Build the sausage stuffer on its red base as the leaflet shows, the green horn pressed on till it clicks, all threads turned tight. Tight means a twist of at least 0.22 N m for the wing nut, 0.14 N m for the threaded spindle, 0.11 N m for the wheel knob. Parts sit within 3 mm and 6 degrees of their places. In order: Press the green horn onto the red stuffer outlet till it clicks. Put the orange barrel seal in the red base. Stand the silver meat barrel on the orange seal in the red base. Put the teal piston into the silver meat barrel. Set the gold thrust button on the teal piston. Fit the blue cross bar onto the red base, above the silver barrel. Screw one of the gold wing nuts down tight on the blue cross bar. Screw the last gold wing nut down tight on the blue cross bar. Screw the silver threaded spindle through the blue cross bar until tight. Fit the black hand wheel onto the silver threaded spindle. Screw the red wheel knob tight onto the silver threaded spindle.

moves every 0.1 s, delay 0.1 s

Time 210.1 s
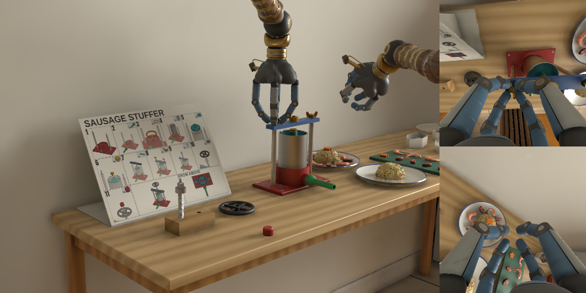C514 R616589778470561574590492543028t500476679i524500679m500524679r477500679e651539623 L543594715499600500515500599020t500519678i520501679m500480679r480500679e516470629

L500487498
L500479498500496500500
L501483499500479500500i499500500r502498499e496514488
L502493499500460499500i500499500r500499500e503543478
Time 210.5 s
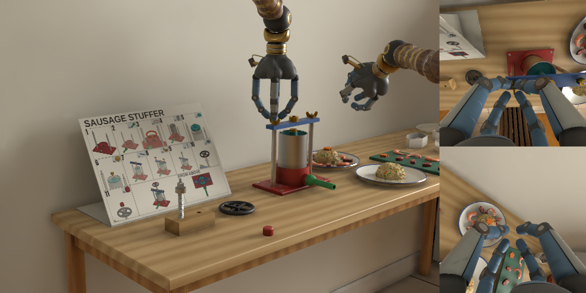C514 R616589778470561574590492543028t500476679i524500679m500524679r477500679e651539623 L543588715499600501509500600020t500519678i519502679m500480679r481500679e513470626

L501499497500452499500r499500500e509551476
L499500498500451500500
L500501498500451501500
L500500499500452501500i500499500
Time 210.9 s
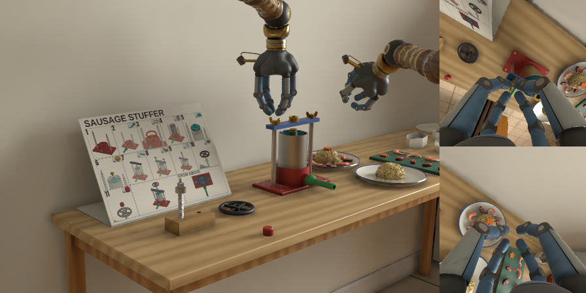C514 R616589778470561574590492543028t500476679i524500679m500524679r477500679e651539623 L543587714500600500441500581020t500519678i519501679m500480679r480499679e516486618

L501500499500452500500
L501500499500451500500
L500500498500450501500
L500499498500450501500e508512497
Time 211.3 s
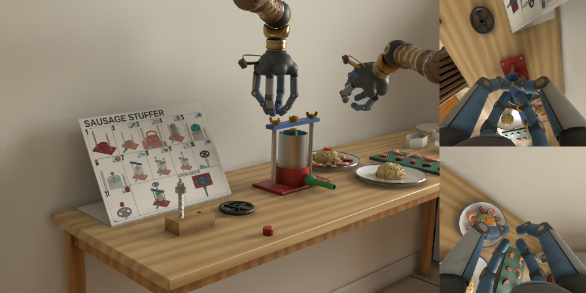C514 R616589778470561574590492543028t500476679i524500679m500524679r477500679e651539623 L543588715500600500402500520020t500519678i519500679m500480679r480500679e519493616

L501499498501450500500
L501499499501450500500e508512497
L501500499500450500500
L500500499500450500500
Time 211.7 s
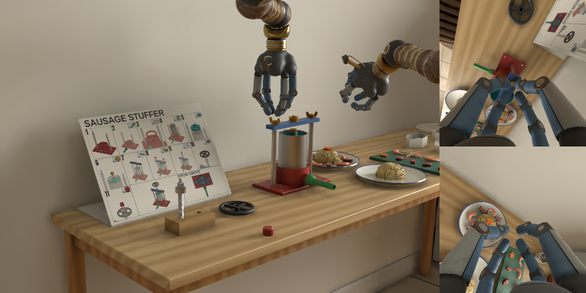C514 R616589778470561574590492543028t500476679i524500679m500524679r477500679e651539623 L543588714500600501416500446020t500519678i519500679m500480679r480500679e523498614

L501500499500450500500e511513498
L501499498500450500500
L500499499501450500500
L501499498501450500500e512512498
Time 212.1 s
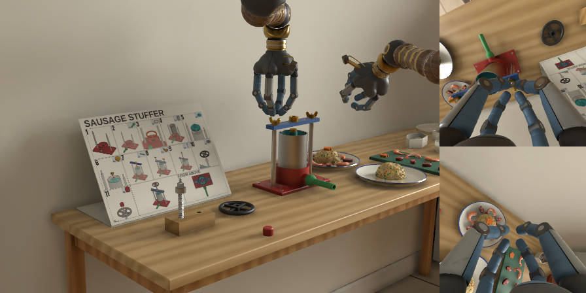C514 R616589778470561574590492543028t500476679i524500679m500524679r477500679e651540623 L543588714500600500477500403020t500519678i519500679m500480679r480500679e528505611

L501499498500450500500
L500499499500450500500
L501500499500450500500e513511500
L501500499500449501500
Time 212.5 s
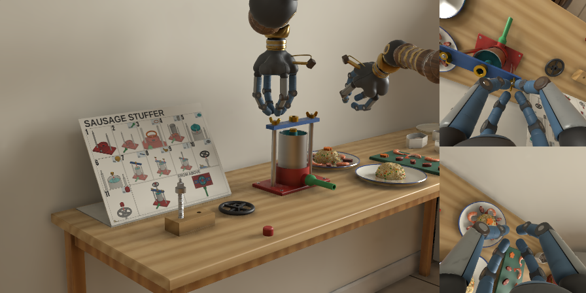C514 R616589778470561574590492543028t500476679i524500679m500524679r477500679e651539623 L543588714500600500551500414020t500519678i519500679m500480679r480500679e533510610

L500499499500448501500
L501499498501448500500e514510500
L500500498501449500500
L500508498500465500500
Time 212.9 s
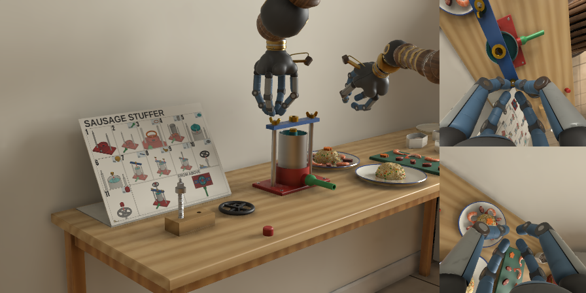C514 R616589778470561574590492543028t500476679i524500679m500524679r477500679e651539623 L543588714500600500597500476020t500519678i519500679m500480679r480500679e540515610

L501517498500488501500
L500515499501515501500
L500508499500538500500e490492502
L500502499500548500500e485488504
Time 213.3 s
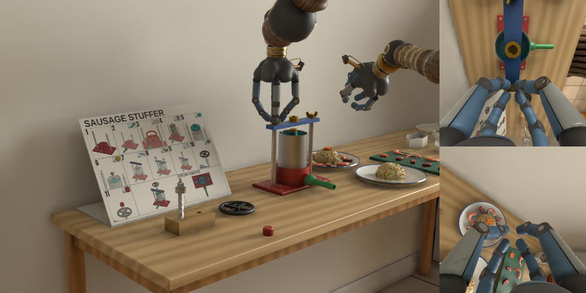C514 R616589778470561574590492543028t500476679i524500679m500524679r477500679e651539623 L543594714500600500598500479020t500520679i519500679m500480679r480500679e540515610

L499500498500550500500
L499500498500551500500m501501500
L500500498500551500500e486487504
L500499498500550500500t500500501
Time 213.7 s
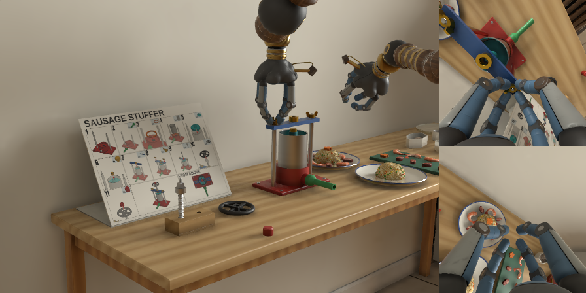C514 R616589778470561574590492543028t500476679i524500679m500524679r477500679e651539623 L543594714499600500556500417020t500520679i519500679m499480679r480500679e534510611

L499499499500550500500
L500499499500550500500e487486506
L500499498500550500500
L499499499500550500500m501500500
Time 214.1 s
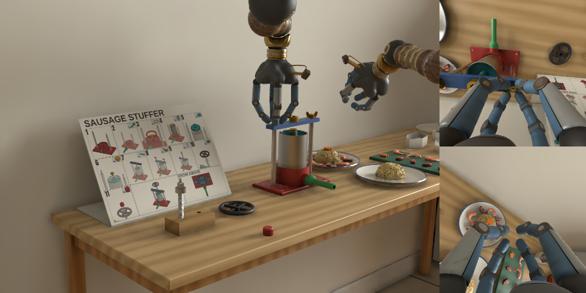C514 R616589778470561574590492543028t500476679i524500679m500524679r477500679e651539623 L543594714499600501482501402020t500520680i519500679m499480679r480500679e528505612

L500499499499550500500
L500499499499550500500t500500499e490484508
L500499499500550500500
L500499499500550500500
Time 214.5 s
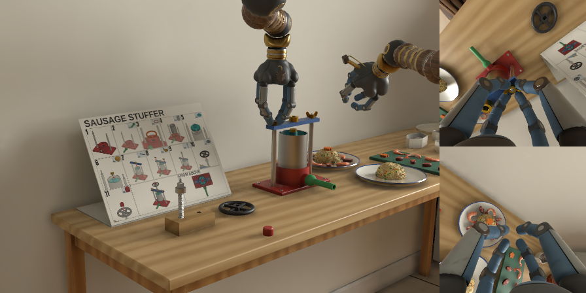C514 R616589778470561574590492543028t500476679i524500679m500524679r477500679e651540623 L543594714499600500419500441020t500520679i519500679m500480679r480500679e524499614

L501498498500550500500e492485507
L501498498500550500500t500499500
L500499498500551500500
L500499498499550500500m502501500
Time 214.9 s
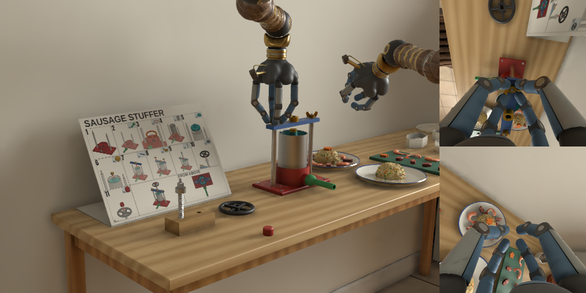C514 R616589778470561574590492543028t500476679i524500679m500524679r477500679e651539623 L543594714499600501401499514021t500520679i519500679m499480679r480500679e521493616

L500499499499549500500e496486509
L501499499500549500500
L501499498500548500500m503501499
L500499498500548500500t500499499e495483509
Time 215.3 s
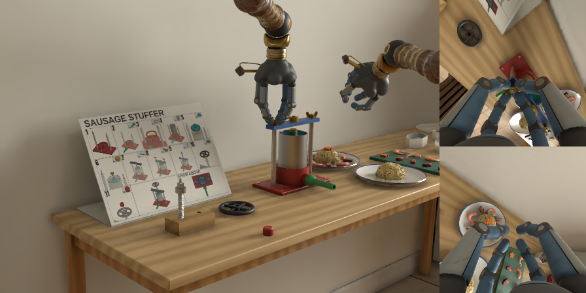C514 R616589778470561574590492543028t500476679i524500679m500524679r477500679e651540623 L543594715499600500437499578020t500520679i519500679m499480679r480500679e519488619

L500499499500549500500e492466518
L500499499500549500500m503501500e494453526
L500498499500540500500e498459524
L499498499500520499500
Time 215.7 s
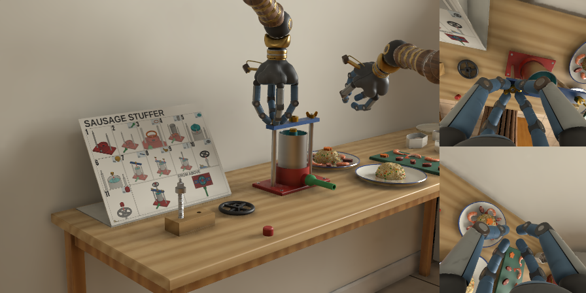C514 R616589778470561574590492543028t500476679i524500679m500524679r477500679e651539623 L543594715499600501505499600020t500520678i519500679m500480679r480500679e516471628

L500498498500505499500
hold
Lt500500501
L500494499
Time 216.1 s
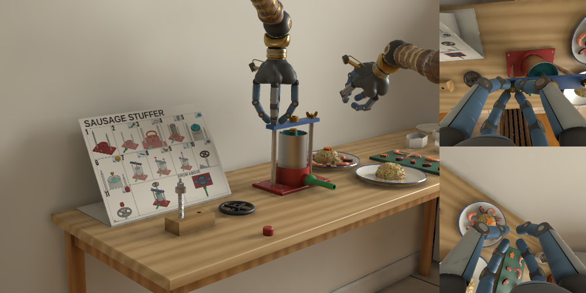C514 R616589778470561574590492543028t500476679i524500679m500524679r477500679e651539623 L543594714500600501515499599019t500519678i519500679m500480679r480500679e516471628

L500483499
L501479499500490500500m501501499e494497495
L501487499500470500500e499523485
L501496498500455500500m498500500e506547477
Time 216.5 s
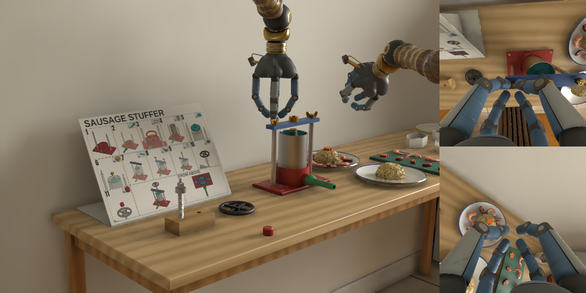C514 R616589778470561574590492543028t500476679i524500679m500524679r477500679e651539623 L543588715500600501503499600019t500519679i519500679m502481679r480500679e513472625

L500500497500451500500e510546480
L500500498500451500500
L501500499500451500500
L501500499500451500500
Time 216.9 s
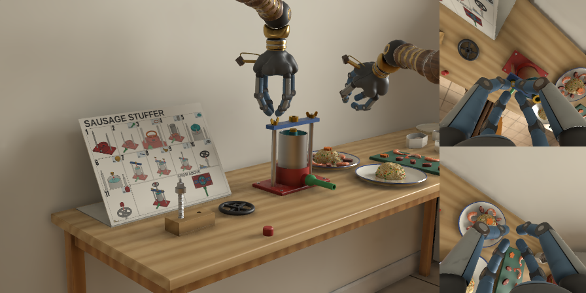C514 R616589778470561574590492543028t500476679i524500679m500524679r477500679e651540623 L543588714500600500435500576019t500519679i519500679m500481679r480500679e516487618

L500500499500451501500
L500500498500452501500e507511497
L501500498501452500500
L501499499501451500500
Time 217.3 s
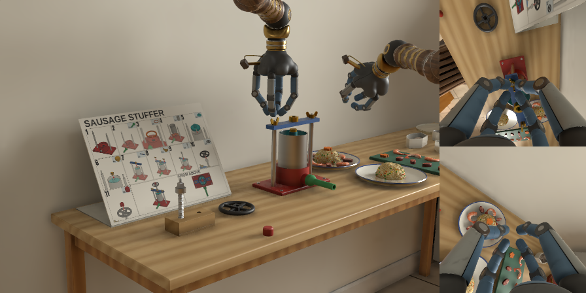C514 R616589778470561574590492543028t500476679i524500679m500524679r477500679e651539623 L543588714500600500401500512019t500519679i519500679m500481679r480500679e519493615

L501499499500451500500e508512498
L501499498500451500500
L500499499500450500500
L500500499500449500500e511512498
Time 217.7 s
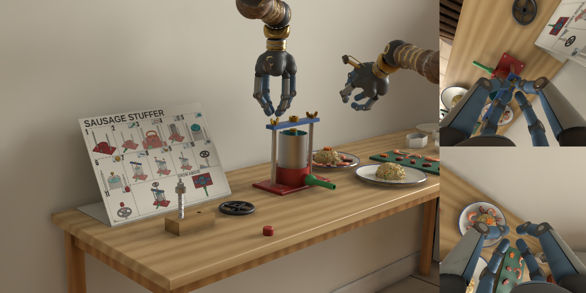C514 R616589778470561574590492543028t500476679i524500679m500524679r477500679e651540623 L543588714500600500420500441019t500519679i519500679m500481679r480500679e523499613

L501500499500449500500
L501499498500449500500
L501502498500456500500
L500511499501475501500e508507501
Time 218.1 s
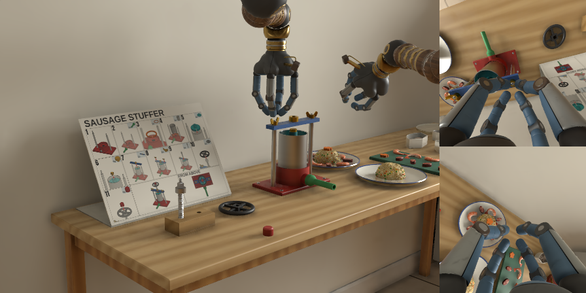C514 R616589778470561574590492543028t500476679i524500679m500524679r477500679e651539623 L543588714500600500484500401019t500519679i519500679m500481679r480500679e528505612

L500518499501499501500
L500513499500525500500
L500505499500543500500
L500501499500550500500e490486506
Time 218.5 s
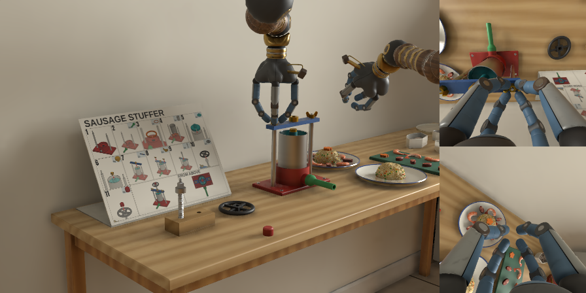C514 R616589778470561574590492543028t500476679i524500679m500524679r477500679e651539623 L543594715500600500472500404019t500520679i519500679m500481679r480500679e528504613

L500500498500551500500t500500499
L500499499500551500500
L500499499500551500500m501500500e492485507
L500499498500550500500
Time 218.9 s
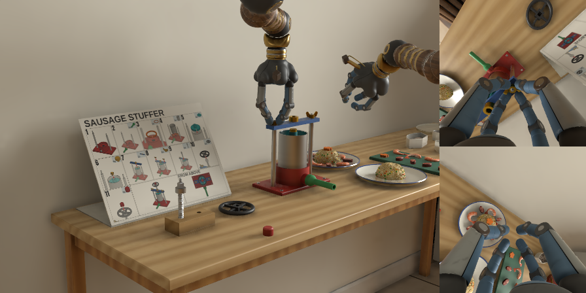C514 R616589778470561574590492543028t500476679i524500679m500524679r477500679e651540623 L543594715500600500413500451020t500520679i519500679m499480679r480500679e524498615

L500499499500550500500
L501499499500550500500e493486507
L500498499500549500500m502500499
L500499498500548500500
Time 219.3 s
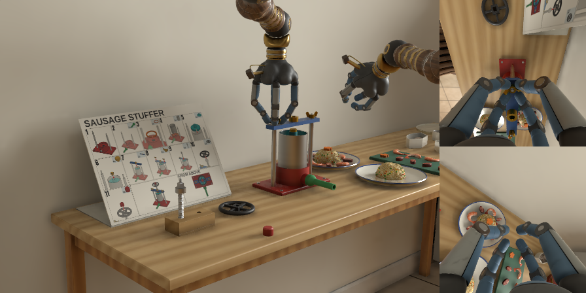C514 R616589778470561574590492543028t500476679i524500679m500524679r477500679e651540623 L543594714499600500403499525021t500520679i519500679m498480679r480500679e520492617

L501499498500548500500m503501499e496487507
L501499499500548500500t500499500m505502500
L501499499500548500500e497486508
L501499499500543500500e495480511
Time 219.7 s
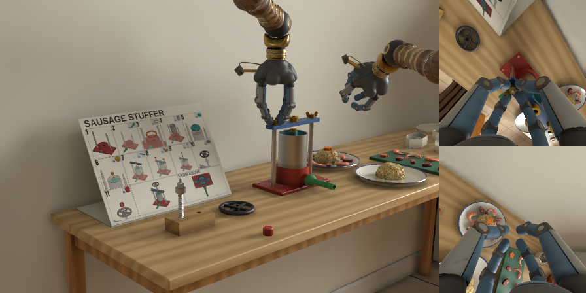C514 R616589778470561574590492543028t500476679i524500679m500524679r477500679e651539623 L543594714499600500444499583023t500521679i519500679m495479679r480500679e518486620

L502499499500525500500t500497499m508503499
hold
Lt500496498m515504498
Lt500495498m516504498r501500500
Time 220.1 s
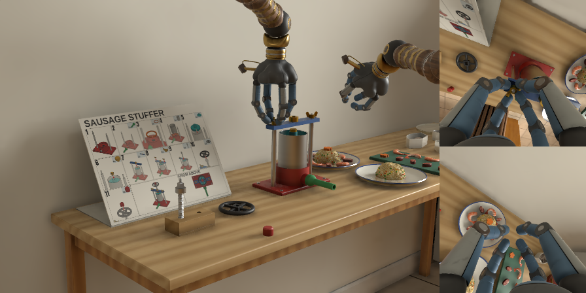C514 R616589778470561574590492543028t500476679i524500679m500524679r477500679e651539623 L542594715499600500472499596024t500522680i519500679m491479680r479500679e517483622

L503496498t500499498i504500500m517500498r497501500
L503486498t500500498m518499498e496492501
L502477498t500499497m515499498r497500500e492487501
L501475498m516501497
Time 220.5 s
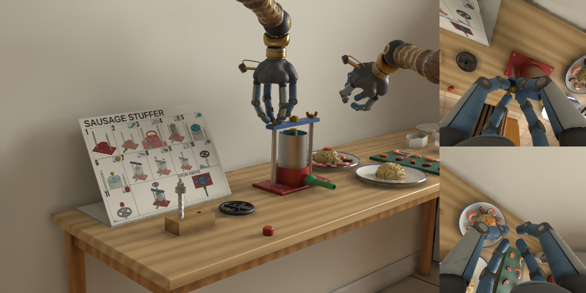C514 R616589778470561574590492543028t500476679i524500679m500524679r477500679e651539623 L544591715499600501472499596030t500525680i522500679m501475680r477500679e515479622

L500484498t500500499m501501499
L500491499t500502501m494499501
L499495499m491499502
L500497499
